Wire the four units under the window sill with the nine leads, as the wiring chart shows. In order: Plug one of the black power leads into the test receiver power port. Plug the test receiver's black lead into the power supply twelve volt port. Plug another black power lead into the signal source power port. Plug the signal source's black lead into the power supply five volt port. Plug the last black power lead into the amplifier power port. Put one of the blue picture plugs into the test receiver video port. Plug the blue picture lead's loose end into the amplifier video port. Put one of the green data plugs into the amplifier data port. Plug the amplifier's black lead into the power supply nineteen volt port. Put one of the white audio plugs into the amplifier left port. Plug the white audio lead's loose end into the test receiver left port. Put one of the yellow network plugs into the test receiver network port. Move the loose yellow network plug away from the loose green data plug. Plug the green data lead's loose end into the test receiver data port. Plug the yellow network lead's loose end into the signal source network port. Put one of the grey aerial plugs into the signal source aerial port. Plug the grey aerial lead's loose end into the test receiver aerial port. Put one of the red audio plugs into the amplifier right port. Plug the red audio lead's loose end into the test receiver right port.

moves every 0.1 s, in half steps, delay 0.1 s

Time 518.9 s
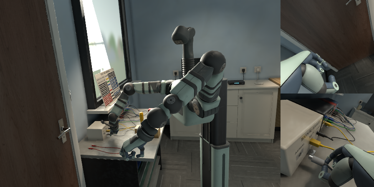C514 R428677620456589512539507592000t514530590i516545592m506537556r492535549e475582597 L485609422499599517600500507013t514479591i514442592m506463562r492466556e568527440

hold
R494498502499500496500
R486496501496500495500
R486496501497500497500
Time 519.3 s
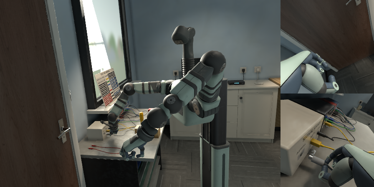C514 R427677619458590511539507592000t514530590i516545592m506537556r492535549e475582597 L486609422499599517600500507013t514479591i514442592m506463562r492466556e568527440

R486498503499500498500
R493498503
hold
hold
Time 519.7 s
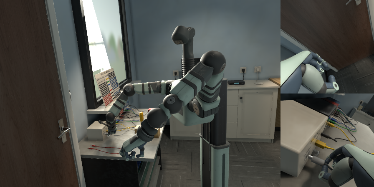C514 R424677620459590510539507592000t514530590i516545592m506537556r492535549e475583595 L485609422499599517600500507013t514479591i514442592m506463562r492466556e568527440

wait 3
R499498503
R496498501
R496498501
R495498504
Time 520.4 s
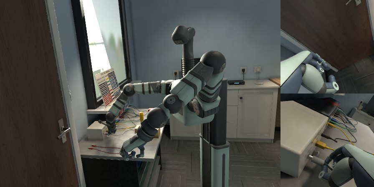C514 R424677620459590510539507592000t514530590i516545592m506537556r492535549e475584595 L485609422499599517600500507013t514479591i514442592m506463562r492466556e568527440

R495498504
R494498502
R494500502t502504499i501495498
Rt502505498m500501499r500500499
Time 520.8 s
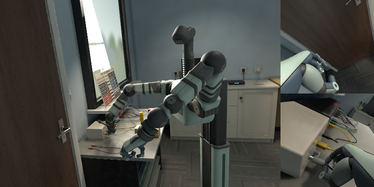C514 R423677620459591510539507592000t513530590i516545592m506537556r492535549e475584595 L486609422499599517600500507013t514479591i514442592m506463562r492466556e568527440

R501500502i500494497m500501498
Ri500494497r500501498
Rm500500498
R501498502
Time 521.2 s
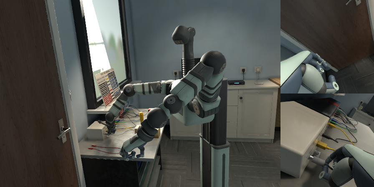C514 R423677620459590510539507592000t513531590i516544592m506538554r492536548e475584595 L485609422499599517600500507013t514479591i514442592m506463562r492466556e568527440

hold
hold
Rt502506498
R503498501i501493496
R506498500t502506497
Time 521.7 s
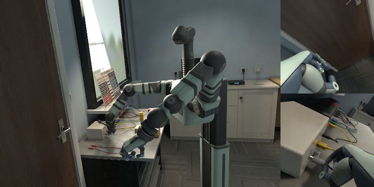C514 R423677620459590510539507592000t513531590i516544592m506537553r492536547e475584595 L486609422499599517600500507013t514479591i514442592m506463562r492466556e568527440

R509500501t501505498i501494497
Rt501503499i501496498
R503498501i501497498m500500501r500500501
Rm500500502r500499502
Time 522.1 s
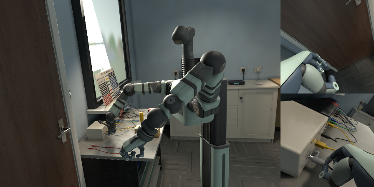C514 R424677620459590510539507592000t514531590i516544592m506537553r492536547e475583596 L485609422499599517600500507013t514479591i514442592m506463562r492466556e568527440

Rm500500503
hold
R501500502501502502500
R497500503501502504500
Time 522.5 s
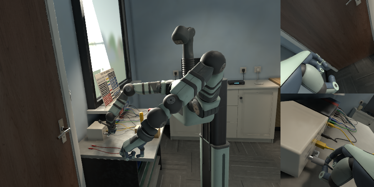C514 R424677620459590510539507592000t514530590i516544592m506537555r492535549e475583595 L485609422499599517600500507013t514479591i514442592m506463562r492466556e568527440

R497500503
R497500503
R494500502
hold
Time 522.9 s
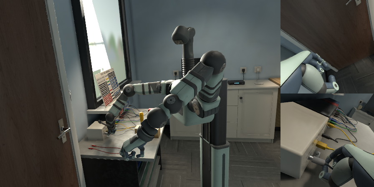C514 R423677620457590512540507592000t514531590i516544592m506537556r492535549e475585595 L486609422499599517600500507013t514479591i514442592m506463562r492466556e568527440

Ri500496498
Rt501504499i500495498m500500499
Rt502505498r500500499
Ri501494497m500500498r500501498
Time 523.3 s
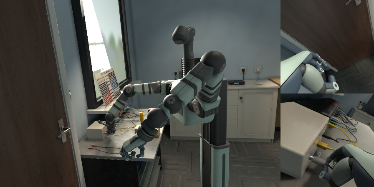C514 R423677620457590512540507592000t514533589i516542591m506537555r492535549e475585595 L486609422499599517600500507013t514479591i514442592m506463562r492466556e568527440

R504498500t502505498i501494497
R516498496m500500498
R525498492500496500500i501495497
R529500491499490498500t501503499i501497498
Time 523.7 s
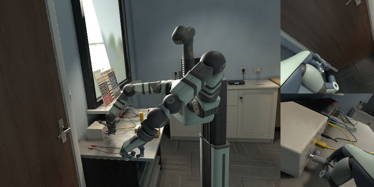C514 R424677619457590511539507592000t514533590i516541591m506537553r492536547e475584595 L485609422499599517600500507013t514479591i514442592m506463562r492466556e568527440

R525504488501478497500m500500501r500499501
R519508482504462494500m500500502
R513510480504452494500m500500503r500499502
R512512480504450494500
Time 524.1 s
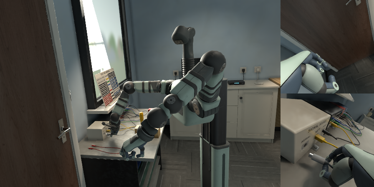C514 R429679615459591502513504599000t514533590i517542591m506537555r492535548e475579597 L486609422499599517600500507013t514479591i514442592m506463562r492466556e568527440

R510510481504452494500
R509510484504458494500
R507510486504468494500
R504514490501480497500
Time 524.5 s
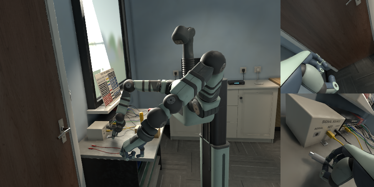C514 R431681611463593494484501599000t514533590i517542591m506537556r492535549e476577598 L486609422499599517600500507013t514479591i514442592m506463562r492466556e568527440

R504516494500490500500
R502518495
R501514497t501501500i500499499m500499501r500500501
R502506499t500495501i499507500m500499503r500499503
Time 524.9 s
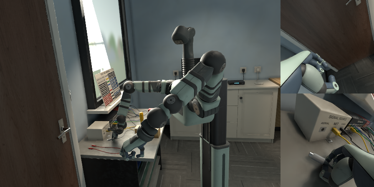C514 R431685609465593492477500597000t514533590i517542591m506537556r492535549e475579597 L485609422499599517600500507013t514479591i514442592m506463562r492466556e568527440

R500500500500500500500t499487501i498516501m499500505r500499505
Rt499486501i498519500m499500505r500499505
Rt500489500i498513500m500500504
hold
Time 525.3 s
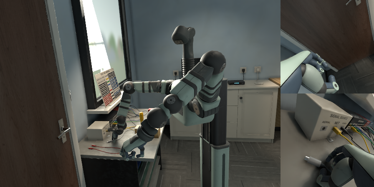C514 R431685609465593492477500597014t513521591i515558592m505537561r492534555e475580597 L486609422499599517600500507013t514479591i514442592m506463562r492466556e568527440

Ri499502500
Rt500499500
hold
hold
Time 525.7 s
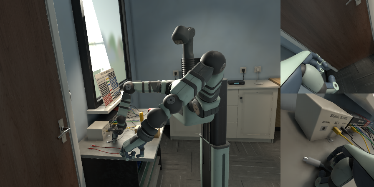C514 R431685609465593492477500597019t514518591i514561591m505536563r492534555e475580597 L485609422499599517600500507013t514479591i514442592m506463562r492466556e568527440

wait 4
R503496501499492503500
R503494503498478505500
R503492503495470509500
R504492505493468509500
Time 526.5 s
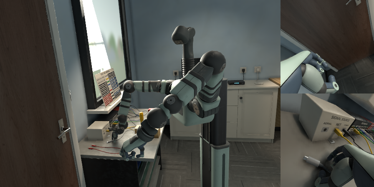C514 R431685609463592485464501593019t514518591i514561591m505536563r492534555e476577600 L485609422499599517600500507013t514479591i514442592m506463562r492466556e568527440

R504492505495466509500
R503492503496466510500
R503490501494468511500t500503500i500497500
R505490502495468509500t500503499m500500499
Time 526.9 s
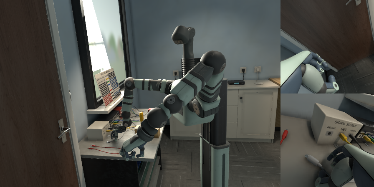C514 R431683609462589473444501583019t514518591i514561591m505536563r492534555e477574605 L486609422499599517600500507013t514479591i514442592m506463562r492466556e568527440

R503492503497476508500t500501500i500499500m499500500
Ri500499500
R503500501498498501500t500502499i500497499m500500499r500500499
Rt500501500i500499500m501500500r500500501
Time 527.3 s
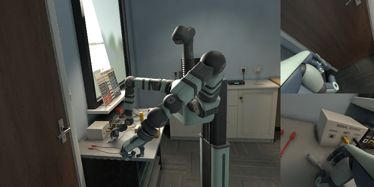C514 R432682609462586467433500574016t514519591i514559591m505536562r492534555e478573608 L486609422499599517600500507013t514479591i514442592m506463562r492466556e568527440

Rt500502499i500497499r500500499
R499500498500504500500t500502501i500498501m500500501r500500501
R498506494500512500500t500501500i500499500
R495508493500518500500t500503499i500497499m500500499r500500499
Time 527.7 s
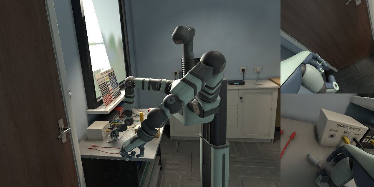C514 R431682609462586467435500576012t514522590i514556591m505536562r492534555e478573608 L486609422499599517600500507013t514479591i514442592m506463562r492466556e568527440

R495508493500520500500t500502500i500499500m500501500r499500500
R496508491499520498500t500501500i500499500m500501500r500500499
R496510491499520498500t500502499i500497499m500500499r500500499
R496506495500516500500t500499500i500500501m500499500r500500501
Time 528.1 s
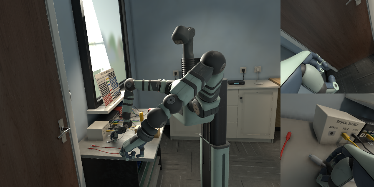C514 R430685607457587474449501586009t514524590i515554591m505537562r491534555e477577606 L485609422499599517600500507013t514479591i514442592m506463562r492466556e568527440

Rt500502500i500498500r500501500
Rt501500501i500501501m500500501r500500501
Rt500500501i500501500
Rt500502500i500497500
Rt500504500i500495500
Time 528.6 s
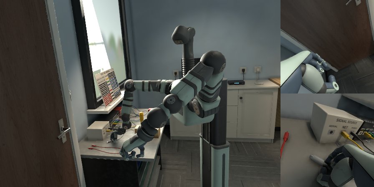C514 R429685607456587475452501587008t514525590i515554592m505536562r491534555e477578606 L486609422499599517600500507013t514479591i514442592m506463562r492466556e568527440

hold
Rt500503500i500495500
Rt500502500i501495500
Ri501495500
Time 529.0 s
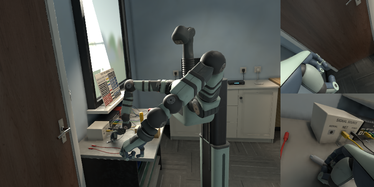C514 R429685607456587475451501587001t515529590i515548592m506536562r491534556e477578606 L485609422499599517600500507013t514479591i514442592m506463562r492466556e568527440

Rt500503500i501495500
Rt500504500i500498500
Rt500501499i500499499
Rt501504498i501495497m500500498r500500498
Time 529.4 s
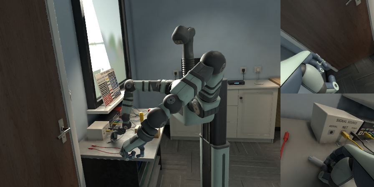C514 R429685607456587475451501587000t514530591i516545592m506536562r491534556e477578606 L486609422499599517600500507013t514479591i514442592m506463562r492466556e568527440

Rt501506497i501493496m500500497
Rr500500497
Rm500500497
Rm500500497r500500498
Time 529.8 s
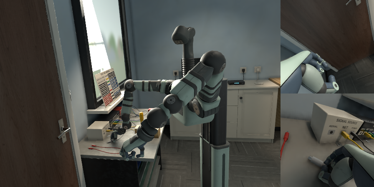C514 R429685607456587475451501587000t515530591i516544592m506537558r492534552e477578606 L486609422499599517600500507013t514479591i514442592m506463562r492466556e568527440

Rr500500498
Rm500500497r500500498
hold
Rm500500497r500500498
hold
hold
Rm500501499r500501498
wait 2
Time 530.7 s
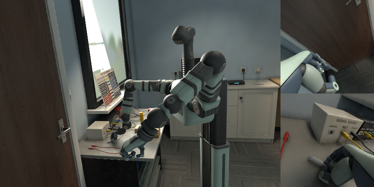C514 R429685607456587475451501587000t515530591i516544592m506537554r491534548e477578606 L485609422499599517600500507013t514479591i514442592m506463562r492466556e568527440

hold
Rt501505497i501495497r500501500
Rt500501499i500501499m500499504r500500503
Rt500496500i499507500m500500506r500500506
Rt500495500i499510500m499499508
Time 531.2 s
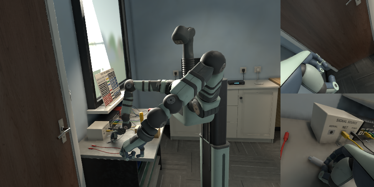C514 R429685607456587475451501587000t515530590i516546592m506537556r492535550e477578606 L485609422499599517600500507013t514479591i514442592m506463562r492466556e568527440

Rt500494500i499509500r500500505
Rt500497500i499504500m500499503r500499503
Ri500501500m500500501
hold
R502500499
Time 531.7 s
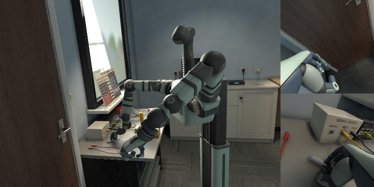C514 R429685607456587475451501587008t514525590i515554592m505536562r492534555e477578606 L485609422499599517600500507013t514479591i514442592m506463562r492466556e568527440

R502502499
hold
R501500502
Rt500502500i500498500
Rt500505500i500495500
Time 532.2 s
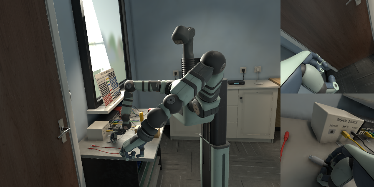C514 R429686606456587475451501587008t514525590i515554592m505536562r492534555e477579605 L485609422499599517600500507013t514479591i514442592m506463562r492466556e568527440

hold
Ri501495500
Ri501495500
Rt500501500i501495500
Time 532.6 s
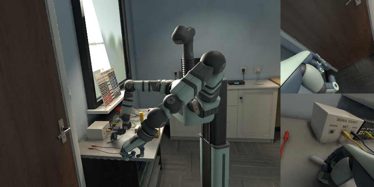C514 R429686607456587475451501587000t515530590i516548592m505536562r492534555e477579605 L485609422499599517600500507013t514479591i514442592m506463562r492466556e568527440

Rt500502500i500495499
Rt500499500i500499499
Rt500502499i500497498
Rt501505497i501494497m500500498r500500498
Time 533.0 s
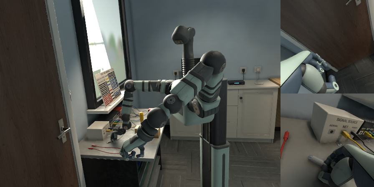C514 R429686607456587475451501587000t514529591i516546592m505536562r492534555e477579605 L485609422499599517600500507013t514479591i514442592m506463562r492466556e568527440

Rt501506497m500500497
Rr500500497
Rm500500497
Ri501495497r500500498
Rm500500497r500500498
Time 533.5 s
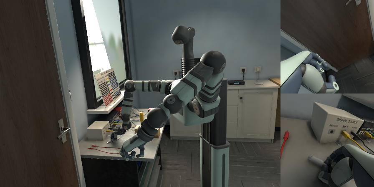C514 R429686607456587475451501587000t515530590i516544591m505536558r492534552e477579605 L485609422499599517600500507013t514479591i514442592m506463562r492466556e568527440

Rr500500498
hold
Rm500500498r500500498
hold
hold
Rm500501498r500501498
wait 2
R503490501t501506497i501494497r500501499
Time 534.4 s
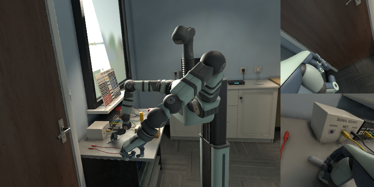C514 R429686607456587475451501587000t515530590i516544591m505537553r492535547e477579605 L485609422499599517600500507013t514479591i514442592m506463562r492466556e568527440

R503482501500502500500
R503480507499516498500t501507497r500501500
R504480511499530498500r500501500
R505478517497544499500
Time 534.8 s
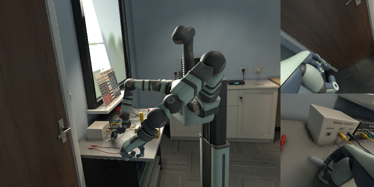C514 R430682608455587480462501592000t515530590i516544591m505537553r492536547e477577606 L486609422499599517600500507013t514479591i514442592m506463562r492466556e568527440

R506478519497554497500
R503482523497554497500
R499486524497548497500
R495488526497546497500
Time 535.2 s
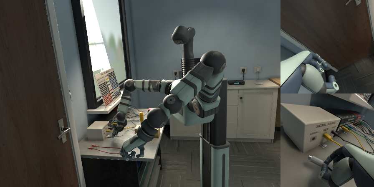C514 R430678613452587494496504600000t515530590i516544591m505537553r492536547e476577604 L485609422499599517600500507013t514479591i514442592m506463562r492466556e568527440

R493488526497546497500
R493490525497542497500
R494492522499534496500
R499496513499520498500
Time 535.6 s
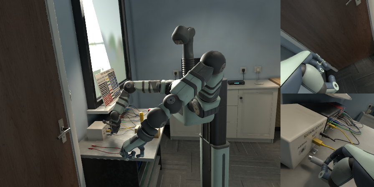C514 R428676618454588508529507595000t515530590i516544591m505537553r492536547e476580602 L485609422499599517600500507013t514479591i514442592m506463562r492466556e568527440

R501498504
hold
hold
R494496500500498500500
R487494499
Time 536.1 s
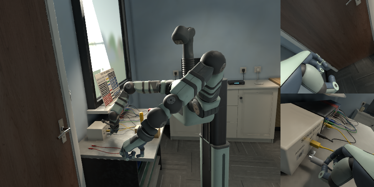C514 R428676619455589510534507594000t515530590i516544591m505537553r492536547e476581601 L486609422499599517600500507013t514479591i514442592m506463562r492466556e568527440

R485496500500498500500
R486498501
R493498503
hold
